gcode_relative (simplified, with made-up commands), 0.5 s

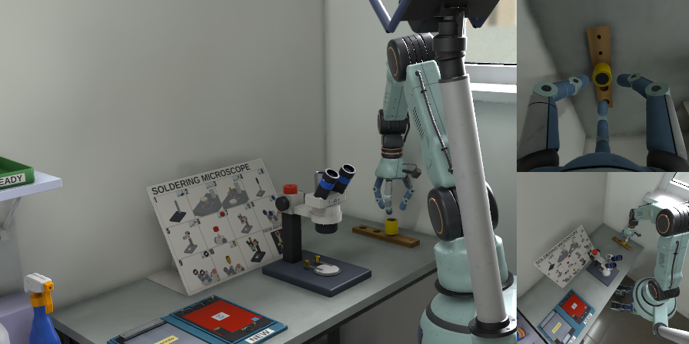R 192 -419 105, 0 0 -100, 87 50 0, 49, tips 0 -32 146, 28 16 147, -28 16 147. Base. Camera -146 1405 673, 37 -90 -24, -93 -37 -4

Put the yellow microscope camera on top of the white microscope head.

G91 G1 X-0.2 Y-0.4 Z-44.6 A0.0 B0.0 C0.0 S48.5
